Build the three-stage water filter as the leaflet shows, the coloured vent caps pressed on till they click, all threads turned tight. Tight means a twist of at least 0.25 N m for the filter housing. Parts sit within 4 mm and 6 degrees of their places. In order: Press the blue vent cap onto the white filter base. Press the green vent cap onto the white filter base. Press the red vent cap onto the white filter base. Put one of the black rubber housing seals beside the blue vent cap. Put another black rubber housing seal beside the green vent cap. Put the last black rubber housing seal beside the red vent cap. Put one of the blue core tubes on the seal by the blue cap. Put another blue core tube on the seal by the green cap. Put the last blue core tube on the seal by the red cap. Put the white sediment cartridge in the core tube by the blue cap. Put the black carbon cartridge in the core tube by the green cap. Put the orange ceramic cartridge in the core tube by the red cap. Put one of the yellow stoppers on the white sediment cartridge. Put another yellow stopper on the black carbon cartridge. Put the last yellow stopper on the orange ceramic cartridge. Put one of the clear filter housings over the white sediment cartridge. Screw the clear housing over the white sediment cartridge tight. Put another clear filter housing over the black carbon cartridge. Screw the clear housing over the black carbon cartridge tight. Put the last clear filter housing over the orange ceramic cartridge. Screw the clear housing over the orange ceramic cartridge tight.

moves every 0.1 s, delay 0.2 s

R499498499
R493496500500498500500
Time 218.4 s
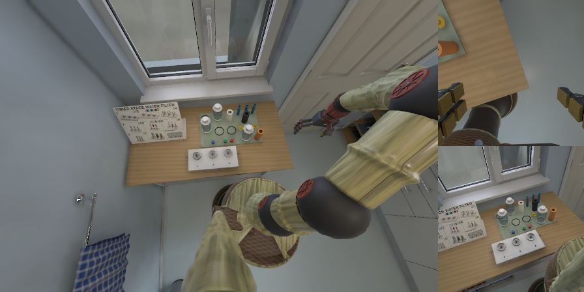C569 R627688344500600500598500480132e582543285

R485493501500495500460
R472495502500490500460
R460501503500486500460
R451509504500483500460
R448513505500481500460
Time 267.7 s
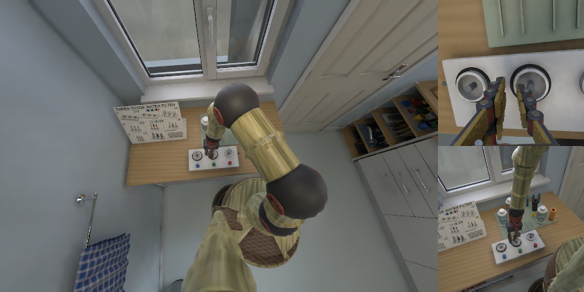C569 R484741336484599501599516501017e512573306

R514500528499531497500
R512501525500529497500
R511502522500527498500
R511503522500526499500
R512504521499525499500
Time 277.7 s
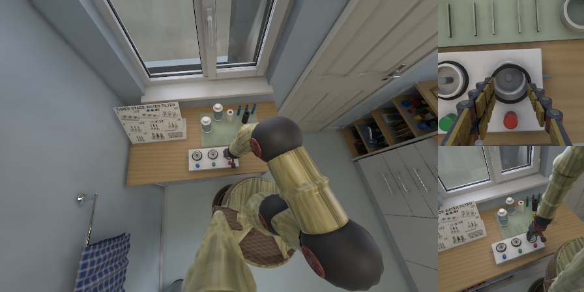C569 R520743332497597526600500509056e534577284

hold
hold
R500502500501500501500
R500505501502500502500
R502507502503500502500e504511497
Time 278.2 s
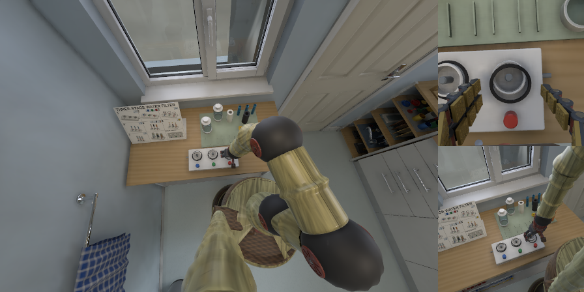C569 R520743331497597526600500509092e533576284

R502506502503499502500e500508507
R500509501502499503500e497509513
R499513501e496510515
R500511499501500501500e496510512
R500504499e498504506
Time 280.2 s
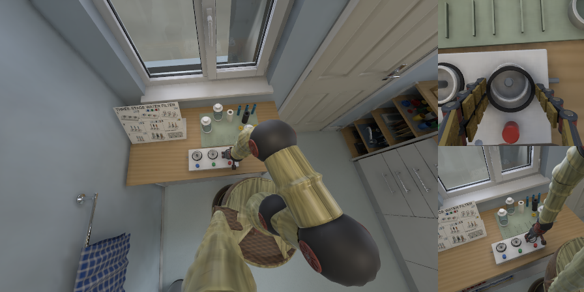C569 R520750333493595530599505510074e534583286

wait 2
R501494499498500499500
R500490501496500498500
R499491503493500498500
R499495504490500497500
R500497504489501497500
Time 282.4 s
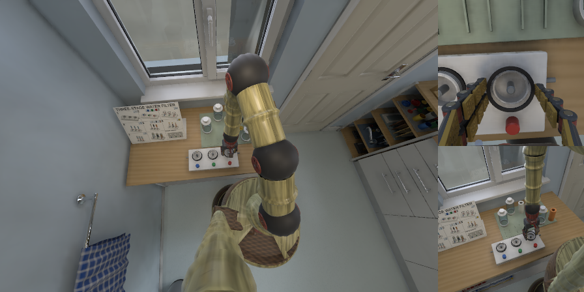C569 R519747336502600500600498509074e520573328

hold
hold
hold
R501502497
R502504496500501501500
R502506496
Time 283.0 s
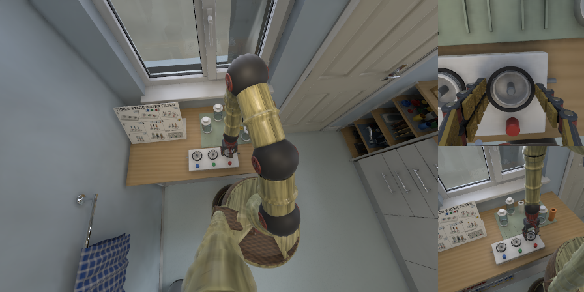C569 R519748336502600500600498509074e520574328

R502506498
R501506498
R500506498500500500511
hold
hold
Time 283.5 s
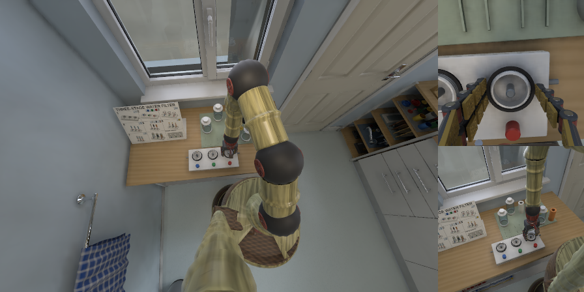C569 R519751336502600500600498508074e521577327

hold
R502499498
hold
hold
hold
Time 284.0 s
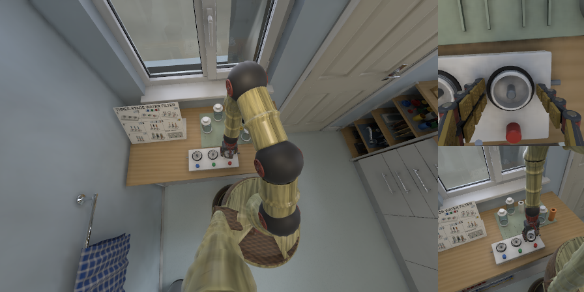C569 R519752336502600500600498508083e520578327

hold
hold
hold
hold
R501498498
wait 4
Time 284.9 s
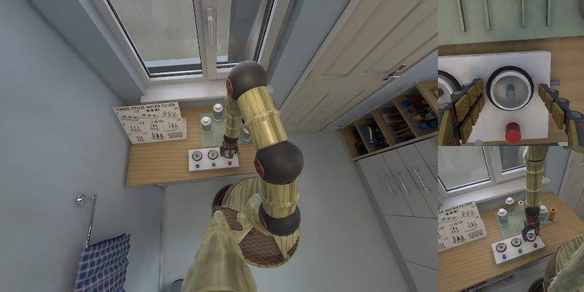C569 R519752336502600500600498508086e521578327

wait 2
Re501502497
hold
Re500502498
Re499502499
Re499502499
Re499502499
Re499502499
Re499502499
Re500502499
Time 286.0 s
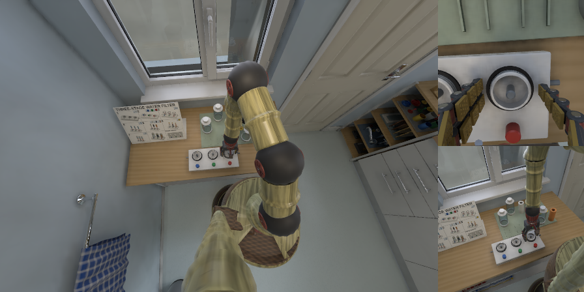C569 R519752336502600500600498508086e521578327

Re500502499
Re500502499
Re500502499
Re500502499
R501492497e500495499
R501481498e503485492
R500477501501499500500
R500482505500498500500
R500488509500497500500e500491511
R501494509
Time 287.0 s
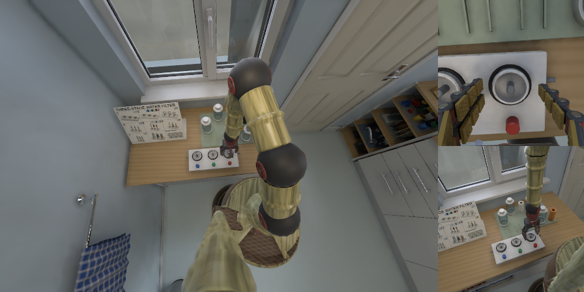C569 R519746337502600501600498509086e521574325

R500493510500498500500
R501493508500497500500
R501494508500497500500
R501494509500497500460e502499502
R500495508500497500460e502501498
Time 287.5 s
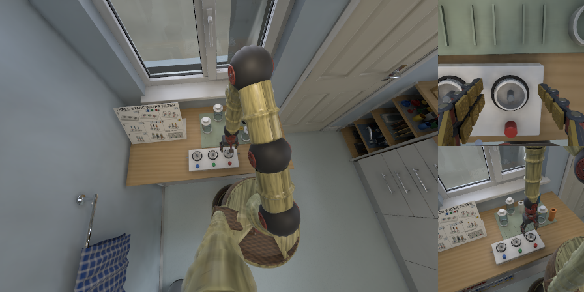C569 R518742342502600501599498513086e521569328

R500495503499498500460
hold
hold
R500498498500500501460
R501500498500500500464
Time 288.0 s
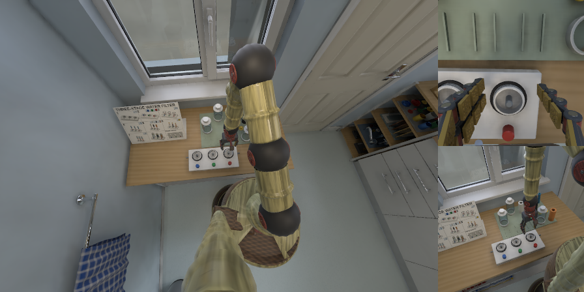C569 R518741345502600500599498516078e522568328

hold
hold
hold
hold
hold
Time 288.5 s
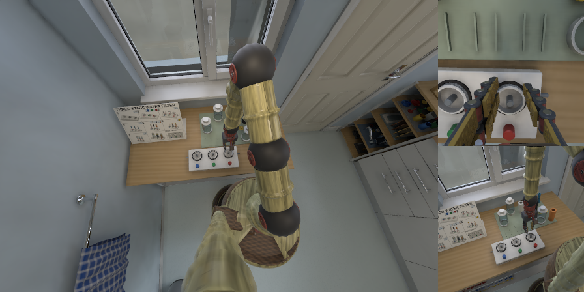C569 R518741345502600500599498516038e522568328

hold
R501499499
R501499500501500500500
R501498502
R500497504502500501500
R499496506503500501500
R499496507503499501500
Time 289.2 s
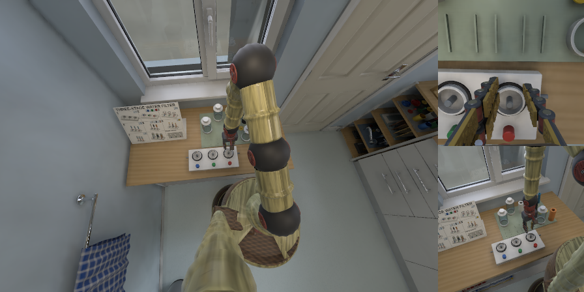C569 R518740346502600501599498516038e522568328

R498496508503499501500
R497496510504500501500
R496495511504500502500
R496494512505500502500
R495493511505499503500
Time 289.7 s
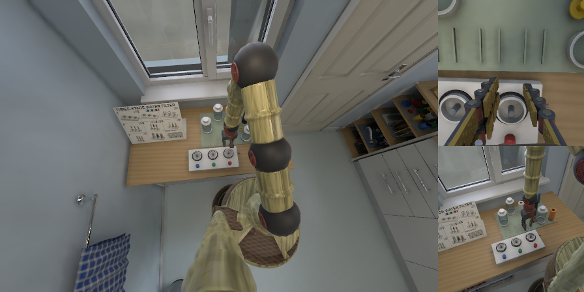C569 R517739352499600506599500516038e523567328

R493492511504499503500
R492493510504499504500
R491492511503499504500
R491492509502499505500
R490491508502498505500
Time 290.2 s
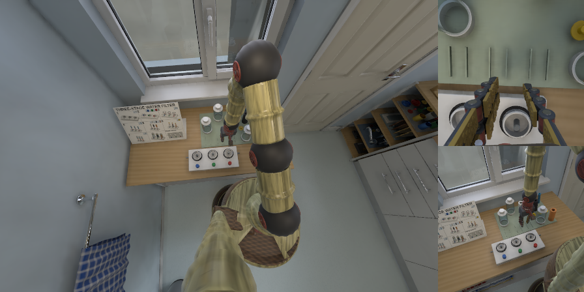C569 R512735359493599514598504518038e524564326

R490491506501498506500
R491491505500498505500
R492492502499499505500
R493492500499499504500
R494492497498498504500
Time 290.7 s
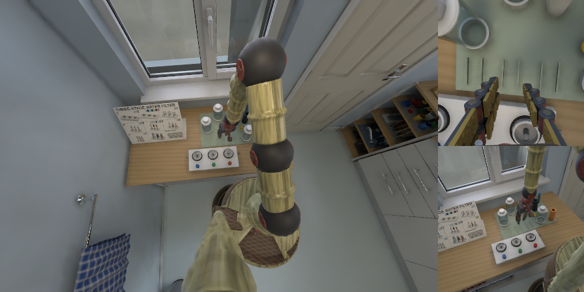C569 R508732363485598515597511521038e526562325

R496492496498498503500
R498493495497498502500
R500493494497498501500
R503494494496498500500
R505494493496499499500
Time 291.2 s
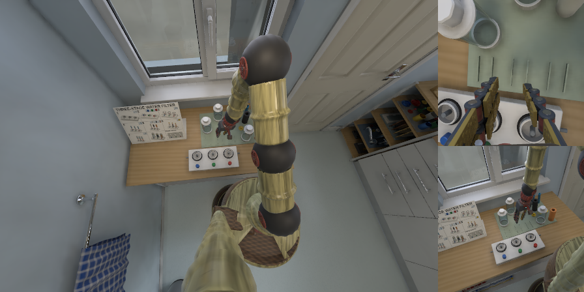C569 R505728363480597510596517523038e527560324

R508495493496499498500
R510495493497499497500
R511495494497499497500
R512495495497500496500
R514496496498500495500
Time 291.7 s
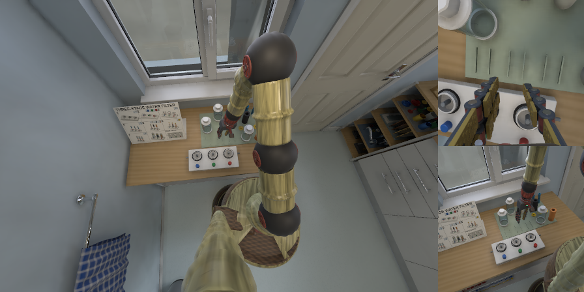C569 R508726360483598504596516524038e529558322

R514496497498500495500
R514496497498500495500
R514496498499500495500
R514496499500500495500
R513496500500500495500
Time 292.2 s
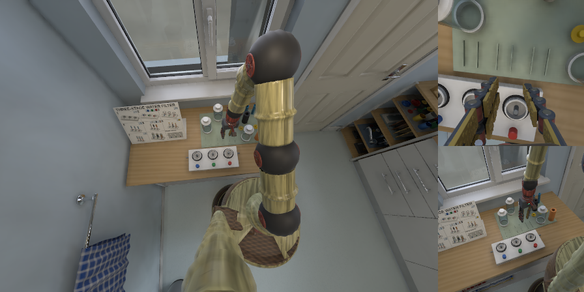C569 R514724359491600500597509524038e530557321

R512496500500500495500
R510496500500500496500
R508497500500500497500
R506497500500500498500
R504498500
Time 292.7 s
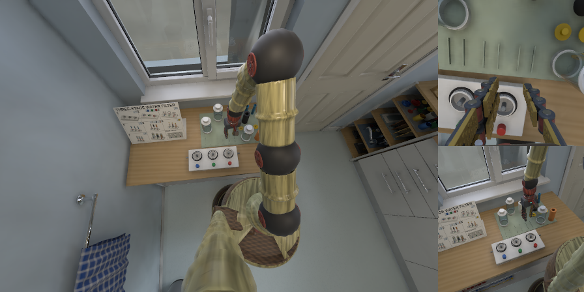C569 R520723360498600500597502524038e531556321

Re504512481
R501498499e504513481
Re503512481
Re503512481
Re504512481
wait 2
R504495508500498499500
R508493520500495499500
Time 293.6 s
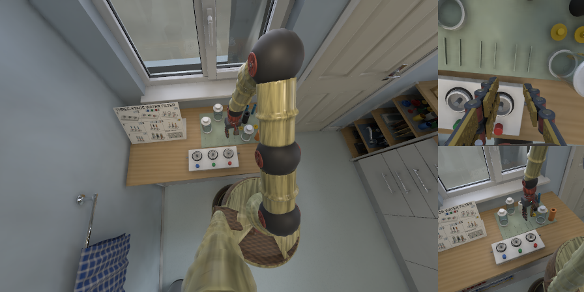C569 R521723360499600500597501524038e531556321

R512493535501491500500
R515497544500489500500
R517499551500487500500
R518500554501486500500
R518500554501485500500
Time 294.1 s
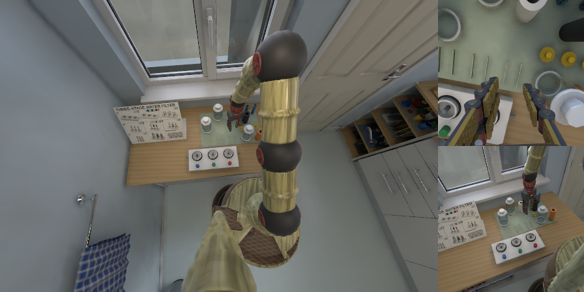C569 R526721376500600499593500536038e535559324

R518500554501485500500
R518501554501485500500
R519502554501486500500
R517503551501487499500
R516504547502488499500
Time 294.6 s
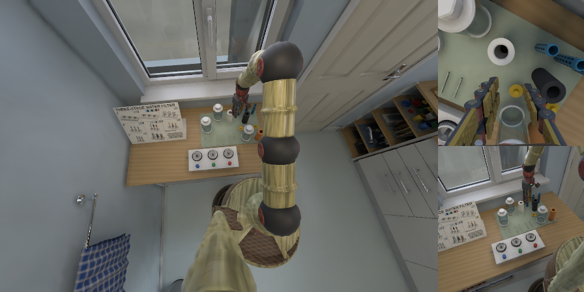C569 R535722403500600499581501559038e541571334

R512505537502490500500
R509505526502493500500
R505503513502496500500
hold
hold
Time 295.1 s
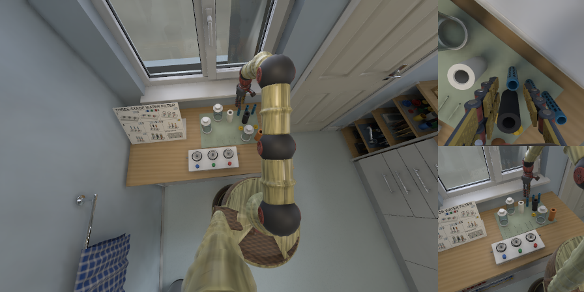C569 R541726423500600500569500572038e545586342

hold
R501499499500500500500
hold
hold
R501505497
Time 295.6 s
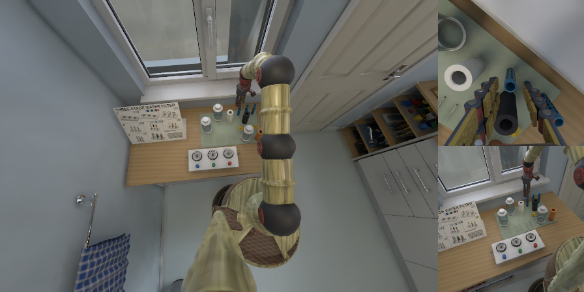C569 R541726424500600500568499573038e545586343

R502514496
R502522496
R501523498500500501469
R501521498
R501515498500500500500
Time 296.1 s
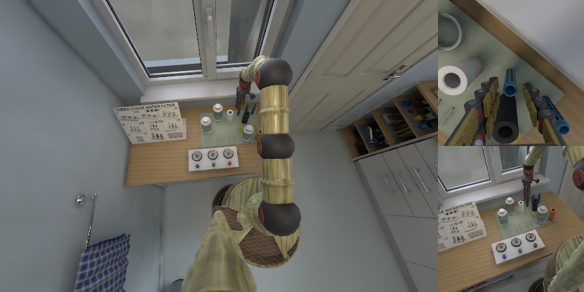C569 R541733423500600500568500573038e545590344

R501506499
R500501498
hold
R501498498500500500477
R501498499
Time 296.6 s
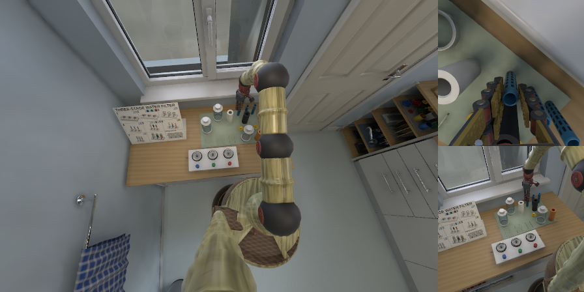C569 R541739423500600500568500573021e545595346

hold
hold
hold
hold
hold
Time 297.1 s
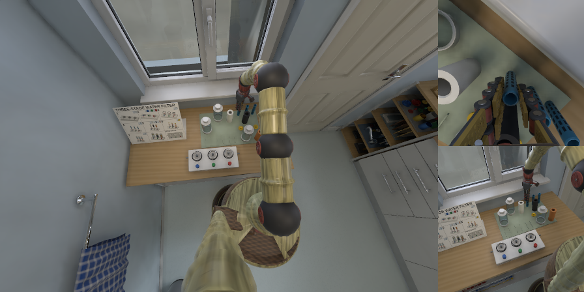C569 R541739423500600500568500573020e545595346

hold
R500497499
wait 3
R501487499
R501475496
R498465485500502500500
R494467469500504500500
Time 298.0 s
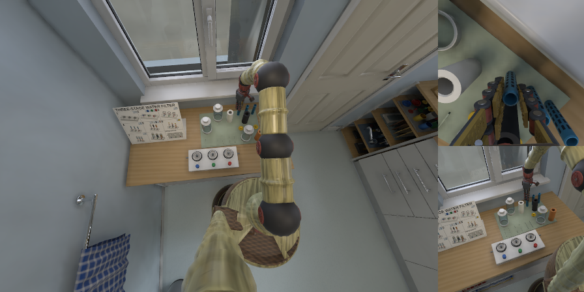C569 R541736423500600500568500573020e545594345

R489473456500507500500
R486481447499508500500
R483489443499509500500
R480492444499509500500
R478495445499510500500
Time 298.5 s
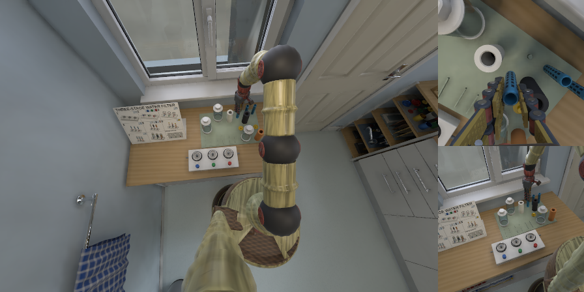C569 R535723402500600501576499565020e541571334

R475495446499510501500
R473495447499510501500
R471494449499510501500
R467494451499510500500
R465494453499510500500
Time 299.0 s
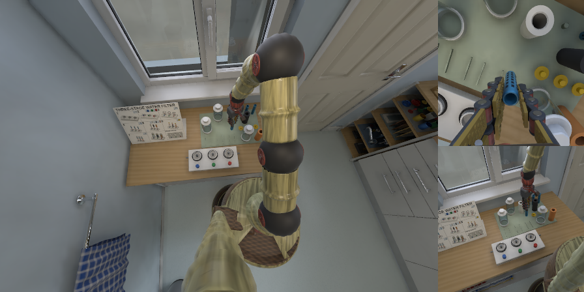C569 R524721378500600501586499552020e535561326

R462494455499510500500
R460495457499510501500
R457495459499510501500
R455494462500510501500
R454495464499510501500
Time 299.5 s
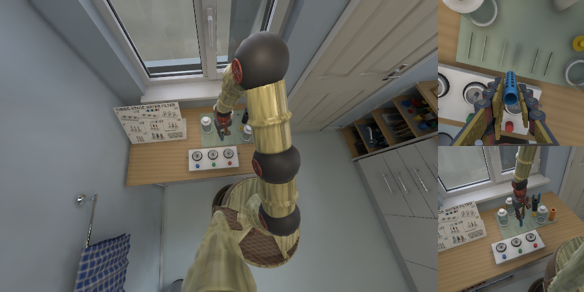C569 R505719356501600501593499536020e522554316

R452495467499509501500
R450496470499509501500
R449497472500509501500
R450501475500509501500
R454504479499508501500
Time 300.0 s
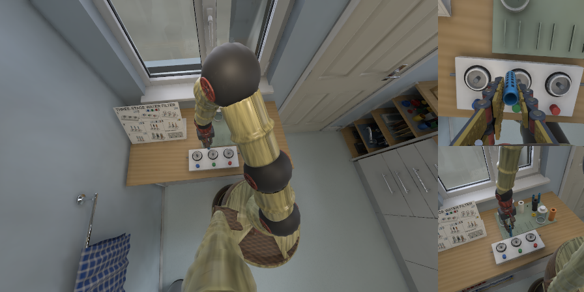C569 R481717340501600500598499519020e507552305

R465510485499506501500
R477512491500504502500
R490509496
R497502499
hold
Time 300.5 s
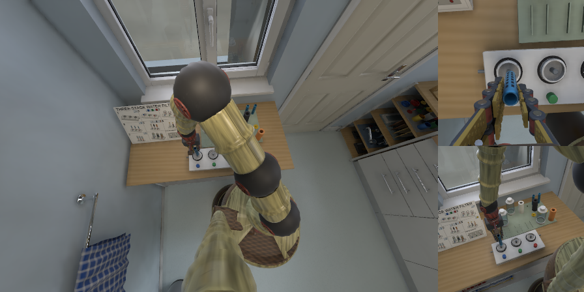C569 R463722332501600500600499509020e495556300

hold
hold
R499503499
R499508498
R501511498
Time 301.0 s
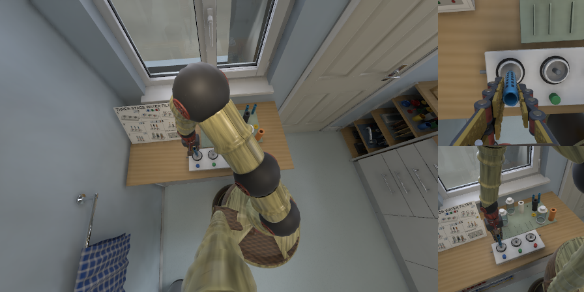C569 R462722332500600500600500509020e494557300

R501511498500500500500
R501511499
R500512499
R500511499500500500500
R500508499
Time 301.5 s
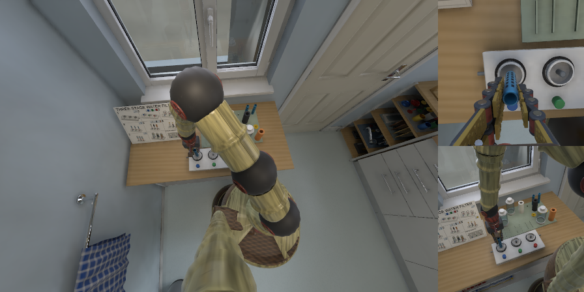C569 R462729331500600500600500509020e491561302

R501503499
R501500499
hold
hold
R501499499500500500516
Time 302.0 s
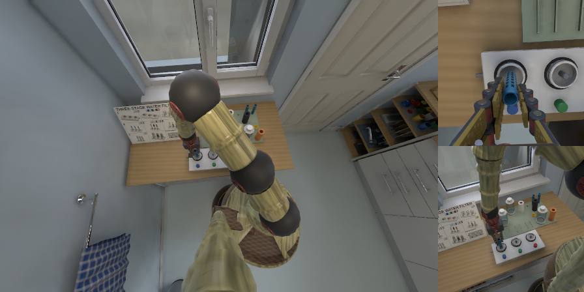C569 R462732332500600500600500509020e489564304

hold
hold
hold
hold
hold
R501493499
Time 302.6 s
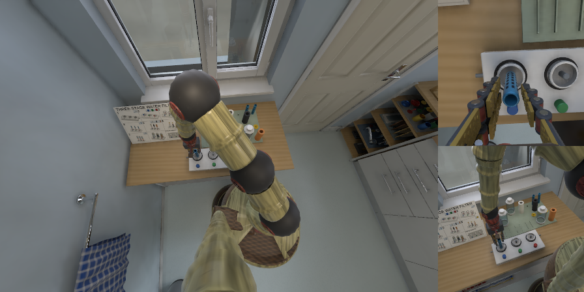C569 R462732332500600499600500509036e489564304

R501483499
R504472502
R510465508500502500500
R520468518500503500500
R531479529500505500500
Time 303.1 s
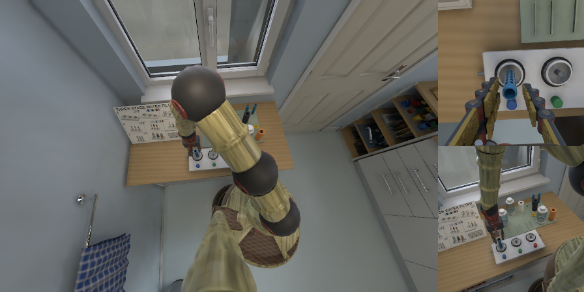C569 R463725332500600500600500508036e492560302

R539491536500506500500
R541498539500506500500
R540500539500506499500
R540500538500507499500
R540500538501507499500
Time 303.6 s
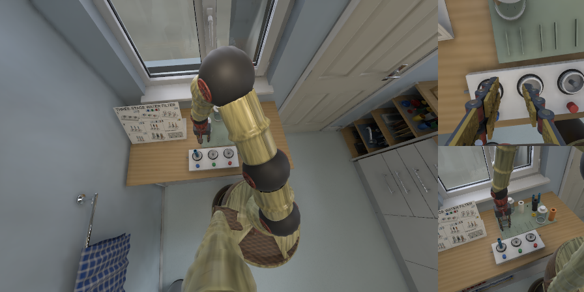C569 R479718349499600499600501499036e505555307

R541501539501506500500
R541502538501506499500
R541501539501506499500
R540501539501506499500
R540501539501506500500
